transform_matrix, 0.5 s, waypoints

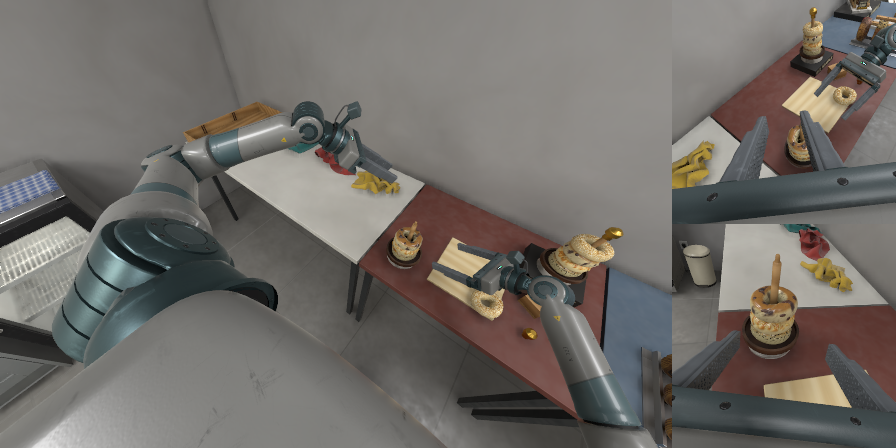R 650 14 164, 23 81 -53, 96 -27 0, 117. L 604 267 408, 58 -58 -58, -71 -71 0, 44. Base. Camera 114 51 808, 48 41 -78, 64 -77 0
right matrix: 0.145 0.962 0.233 0.650 0.512 -0.274 0.814 0.014 0.847 0.001 -0.532 0.164; gripper: 0.117
left matrix: 0.410 -0.706 0.577 0.604 -0.408 -0.708 -0.577 0.267 0.816 0.001 -0.578 0.408; gripper: 0.044
base: 0.000 0.000 0.000

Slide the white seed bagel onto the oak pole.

right matrix: 0.277 0.864 0.421 0.644 0.477 -0.504 0.720 -0.178 0.834 0.002 -0.551 0.120
left matrix: 0.411 -0.706 0.577 0.604 -0.408 -0.708 -0.576 0.267 0.815 0.001 -0.579 0.408
